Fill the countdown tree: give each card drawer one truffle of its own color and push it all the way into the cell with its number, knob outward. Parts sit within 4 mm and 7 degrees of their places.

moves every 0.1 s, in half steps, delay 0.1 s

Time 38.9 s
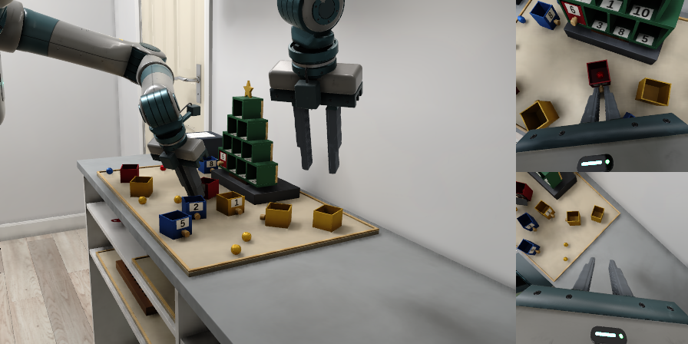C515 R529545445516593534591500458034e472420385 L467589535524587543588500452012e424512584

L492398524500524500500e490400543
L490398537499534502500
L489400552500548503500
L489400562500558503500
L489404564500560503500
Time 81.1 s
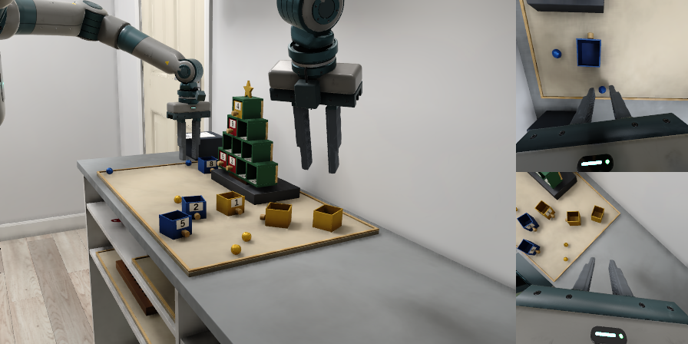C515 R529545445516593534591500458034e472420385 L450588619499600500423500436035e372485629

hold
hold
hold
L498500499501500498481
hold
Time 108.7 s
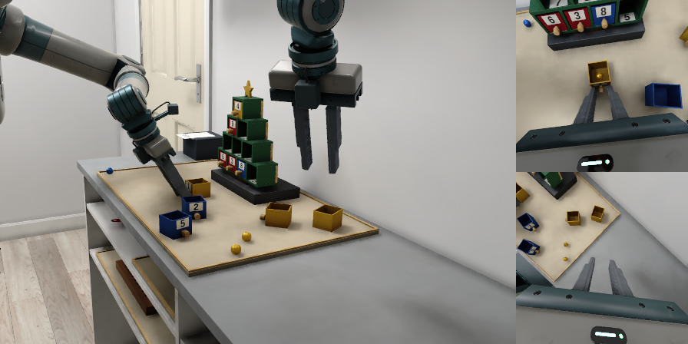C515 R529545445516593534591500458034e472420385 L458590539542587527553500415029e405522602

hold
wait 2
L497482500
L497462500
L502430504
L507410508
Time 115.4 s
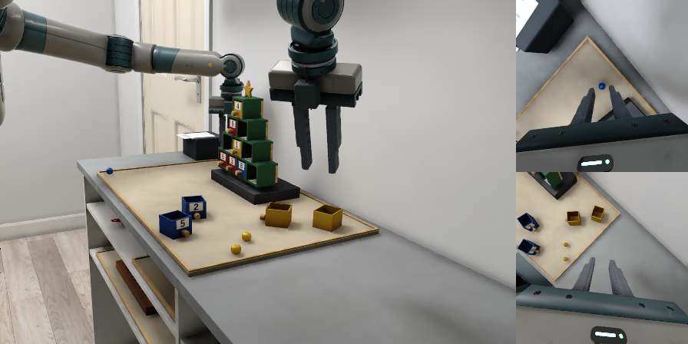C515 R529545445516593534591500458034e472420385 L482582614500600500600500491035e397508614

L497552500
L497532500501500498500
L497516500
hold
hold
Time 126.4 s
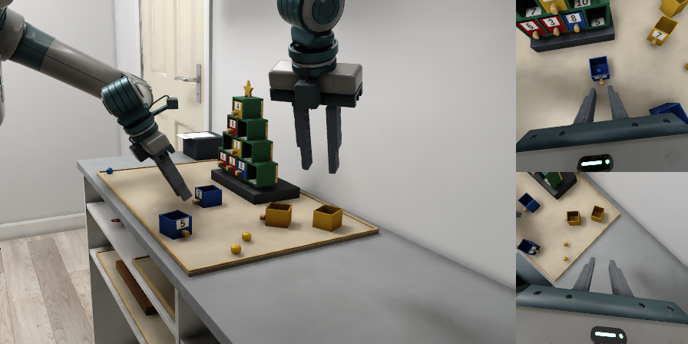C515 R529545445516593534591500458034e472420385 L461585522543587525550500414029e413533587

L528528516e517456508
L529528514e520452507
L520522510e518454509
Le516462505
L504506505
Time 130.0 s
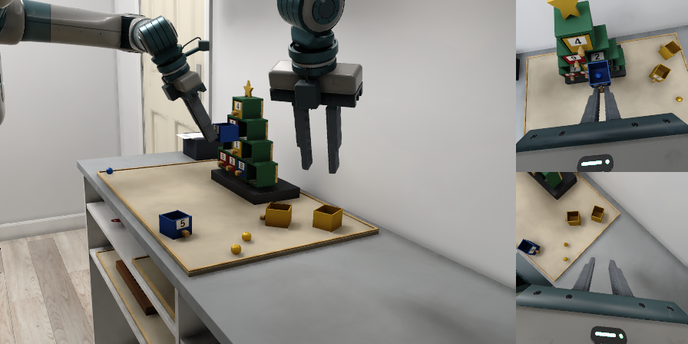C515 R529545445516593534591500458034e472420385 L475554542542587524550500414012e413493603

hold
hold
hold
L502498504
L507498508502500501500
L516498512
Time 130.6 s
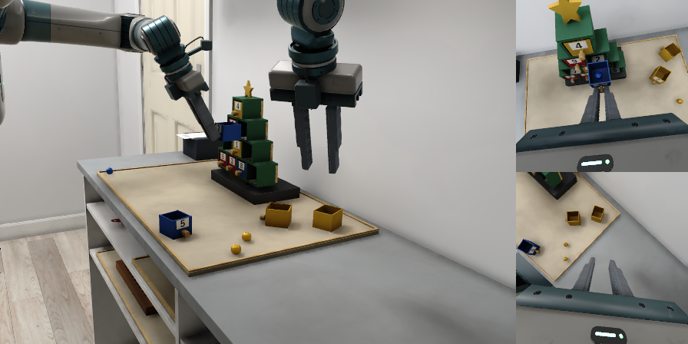C515 R529545445516593534591500458034e472420385 L477554543542587525550500414012e413492603

L524498515
L534498521e501494498
L544498528e500494500
L550498533e499494502
L552500534e500500500
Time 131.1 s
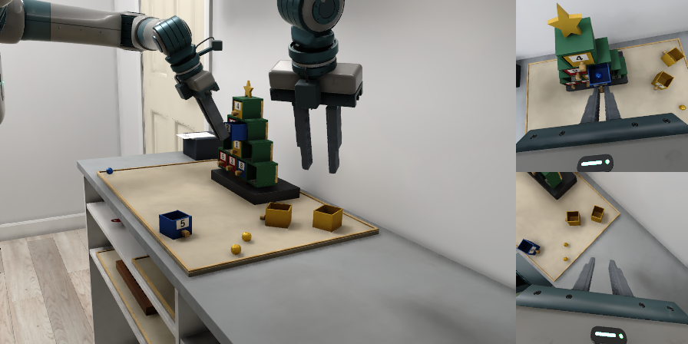C515 R529545445516593534591500458034e472420385 L483553546541588525550501414012e413492603

L546500529e501502498
L536498522e500502500
L522498514e500502500
L511498508498500499510e500502500
Le500502500
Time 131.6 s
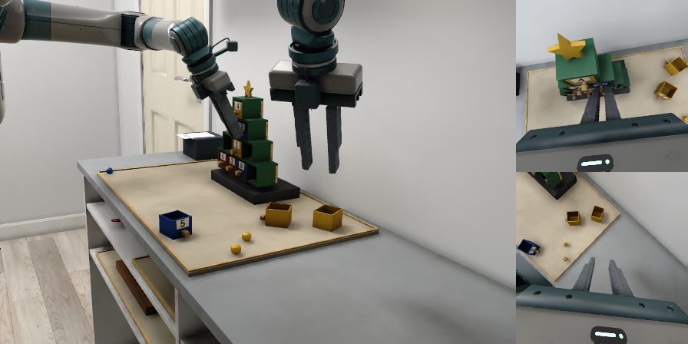C515 R529545445516593534591500458034e472420385 L490554551541588525550501413012e413491603

hold
hold
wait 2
L480496493
L461494486500502500500
L430496487498506506500
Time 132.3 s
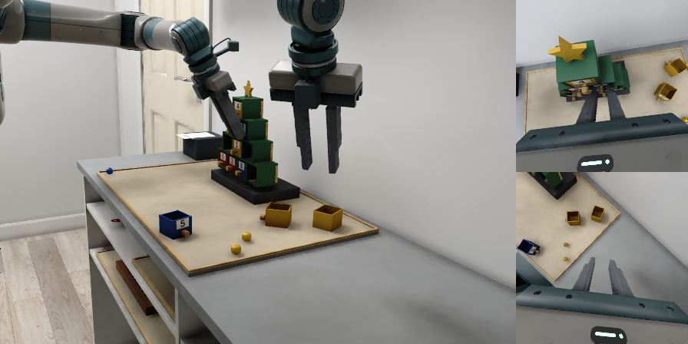C515 R529545445516593534591500458034e472420385 L491554551542588525550500414022e413491603

L401502498494514511500
L375514524491524518500
L358526546488534526506e392500587
L345536564488540533500
L338540573487544538500
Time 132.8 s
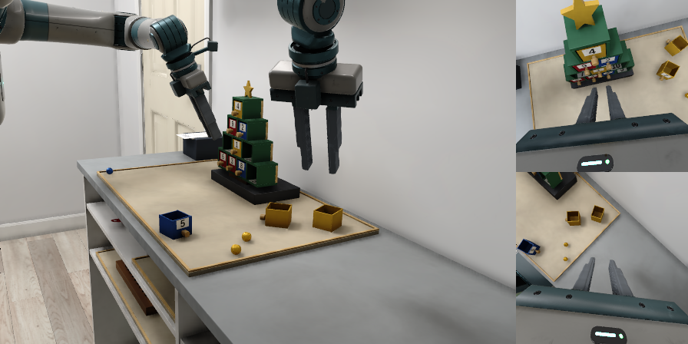C515 R529545444515593534591500458034e472420385 L473555552537591518541501409023e403492612

L331542576490546540500
L330542577490548540500
L330542577493548542500e363496560
L330542577495548544500
L331542579498548543500
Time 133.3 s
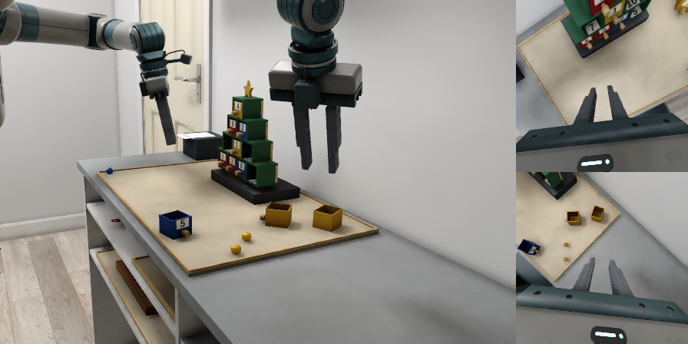C515 R529545445515593534591500458034e471421385 L443563566517598504513501401028e376492628

L331542579500548543500
L331542579503546542500
L335540577506546539500e404500518
L354540568506540535500
L381538556506534529500
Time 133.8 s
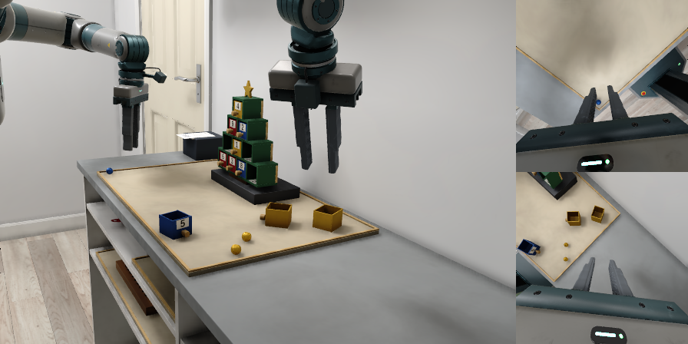C515 R529545445516593534591500458034e472420385 L412571581492600503482501402028e354492634

L420534537504522521500
L452528521503514512500
L477520510
L489510504
L494504501502500501500
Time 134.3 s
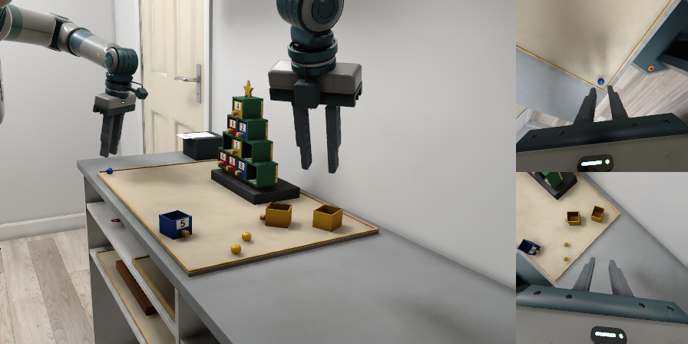C515 R529545445516593534591500458034e472420385 L396578588479598507466500406028e345494635

L497500500
hold
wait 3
L500498497
hold
hold
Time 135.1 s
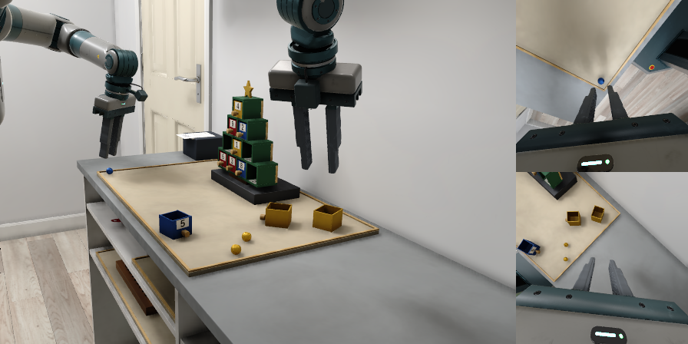C515 R529545445516593534591500458034e472420385 L396578588479597508466500406028e345494635

hold
hold
L500522500
L502546501
L502566501
L499568502
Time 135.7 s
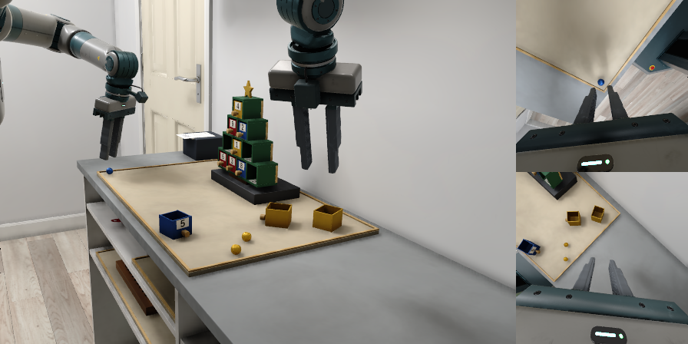C515 R528545445516593534591500458034e472420385 L396581588479597508466500406028e346495635

L499552502
L498534499
hold
hold
hold
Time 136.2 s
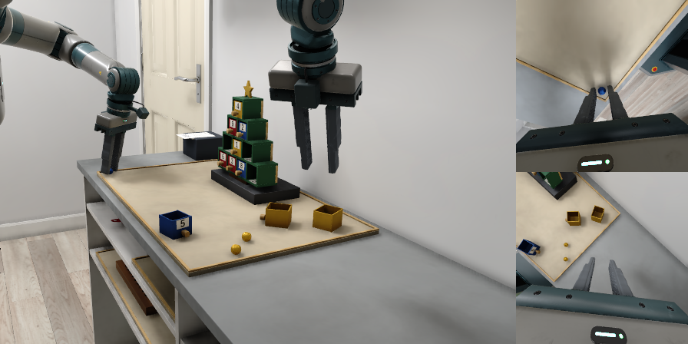C515 R528545445516593534591500458034e472420385 L396590588479597508466500406028e347500634

L500500500498500499488
hold
hold
hold
hold
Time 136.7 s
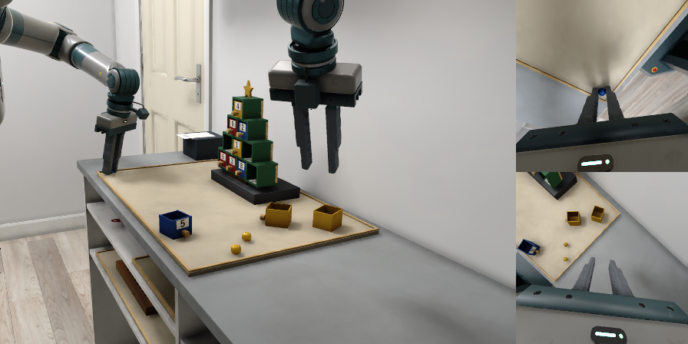C515 R528545445516593534591500458034e472420385 L397591588479598507466500406019e347501634

hold
L498480499
L500460497
L508434483501496498500e516466502
L520420463501490498500
L541428426500480497500
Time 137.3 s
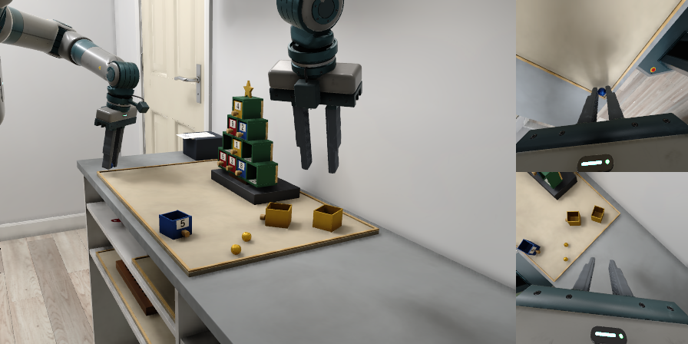C515 R528545445516593534591500458034e472420385 L397585588480598507467500406019e347499634

L562450394499470494500
L577472368498460493500
L586488352499456492500e654524455
L590496343497454490500e662526441
L593498340498452489500e663526429
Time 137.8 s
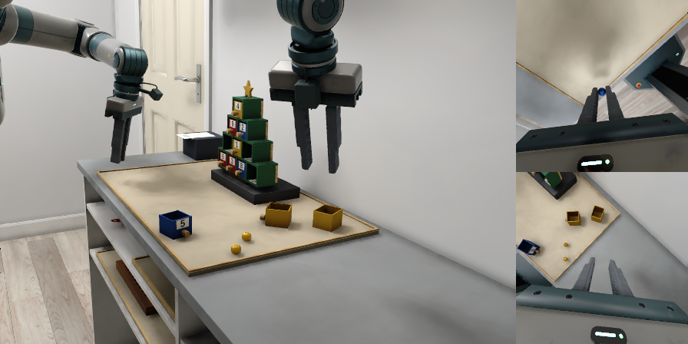C515 R529545445516593534591500458034e472420385 L410577567482598503488501401019e366497631

L594500338498452489500e660530417
L594500338500452490500e655532406
L592500337500452490500e651528395
L592500337501452488500
L594498338501452488500
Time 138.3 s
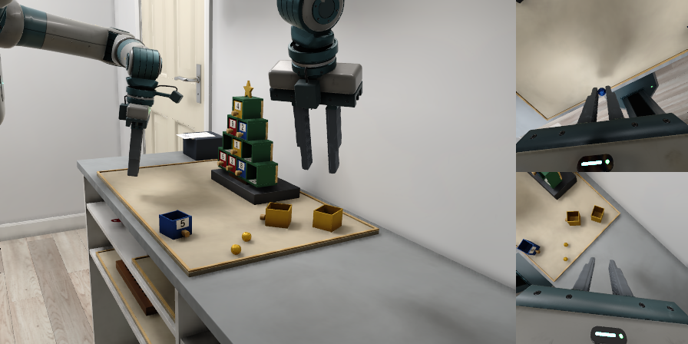C515 R529545445516593534591500458034e472420385 L428577537488599499519501402019e397503615

L594498338501452488500
L593498340503452490500
L593500340503452490500
L593500340503452490500
L591500346503454490500
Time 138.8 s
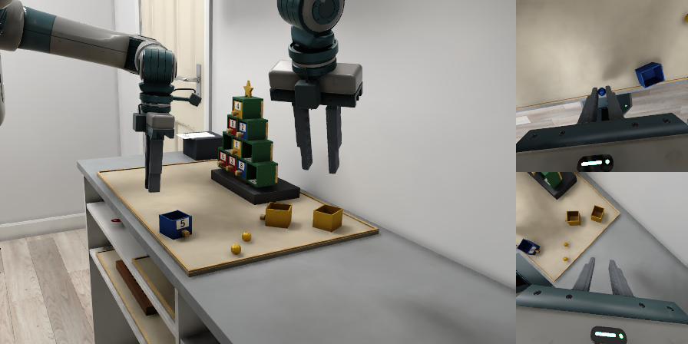C515 R529545445516593534591500458034e472420385 L447578506494600498549501413019e421507590

L580500363504458491500
L565502386504466491500
L544506421503476492500
L528508453
L513506480500492497500
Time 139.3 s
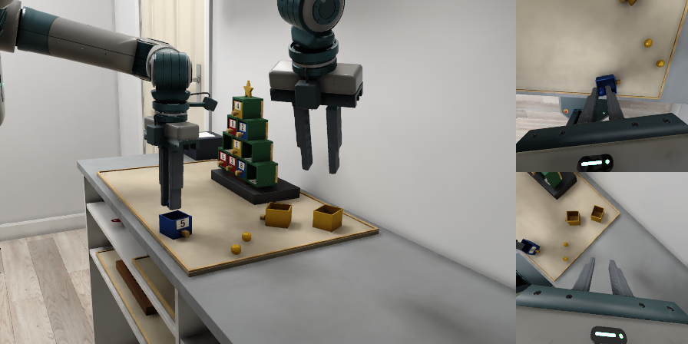C515 R529545444516593534591500458034e472420385 L460578483499600501568501427019e434509565

hold
hold
hold
hold
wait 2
L496498502
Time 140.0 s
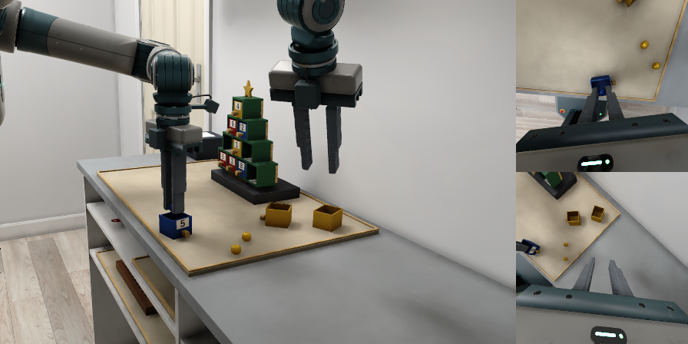C515 R529545445516593534591500458034e472420385 L462579481500600500570500428019e435510562

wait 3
L496506502
L498514503500500497500
L498530503
L499540502
L497544500
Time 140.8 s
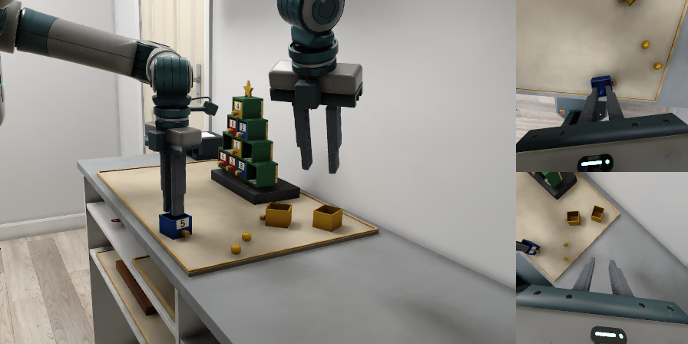C515 R529545445516593534591500458034e472420385 L461581482500600500570500428019e435511562

L497542500
L497534500
L497524500
L499514502
L499506502500500500503
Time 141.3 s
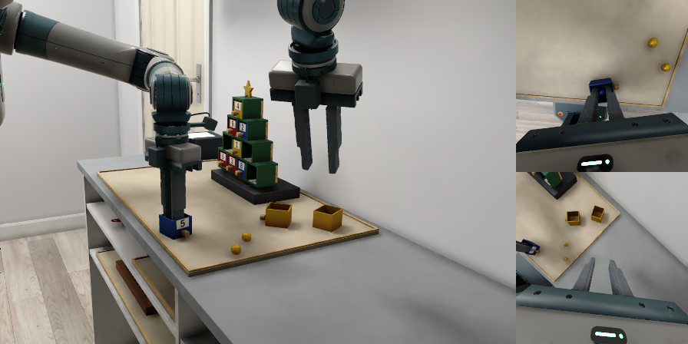C515 R529545445516593534591500458034e472420385 L461588482501600500570500428019e434515562

hold
L497498500
L497486500
L497476500e504482501
L497474500e506480499
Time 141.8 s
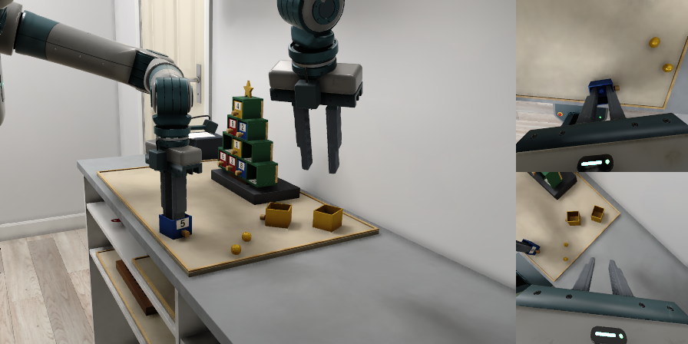C515 R529545445516593534591500458034e472420385 L461589482500600500570500428022e434516562

L497480500500500500504
L497488500
L497490500
L499486502
L498478503500502500500
